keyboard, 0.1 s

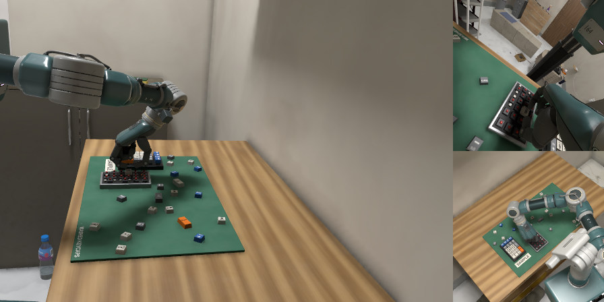R -225 423 1042, 3 100 0, -97 2 -22, 9, tips 18 30 106, 18 64 108, 6 44 70, -10 40 61, -22 41 55. Base. Camera 463, 3 32 95, 100 -9 0

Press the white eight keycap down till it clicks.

> d1 l1 x1 middle 0 0 1
